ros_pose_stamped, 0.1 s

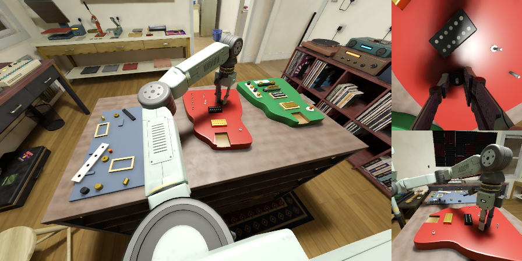R 763 -290 64, 0 0 -100, 77 64 0, 27. Base. Head -14 48. Camera 233 -19 466, 65 -16 -74, -24 -97 0
pose: {position: {x: 0.7631, y: -0.2899, z: 0.0645}, orientation: {x: 0.425, y: 0.905, z: -0.002, w: 0.000}}
gripper: {position: 0.0266}
base: {forward: 0.0000, left: 0.0000, turn_left: 0.000}
head: {pan: -0.243, tilt: 0.838}

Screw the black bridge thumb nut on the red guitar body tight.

pose: {position: {x: 0.7636, y: -0.2890, z: 0.0655}, orientation: {x: 0.425, y: 0.905, z: -0.002, w: 0.000}}
gripper: {position: 0.0368}
head: {pan: -0.242, tilt: 0.838}
